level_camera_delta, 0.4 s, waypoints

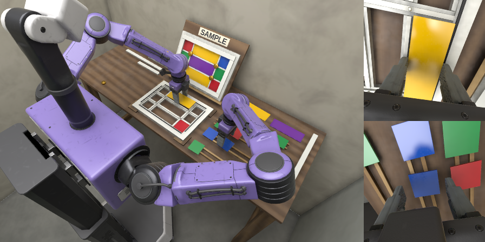R 191 766 511, 0 100 0, 68 0 73, 69. L -2 781 767, 7 100 2, 63 -5 77, 54. Base. Camera 819, 0 79 62, 100 0 0

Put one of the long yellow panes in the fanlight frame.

R500530500501499501499 L494504500501500499490 B500500500
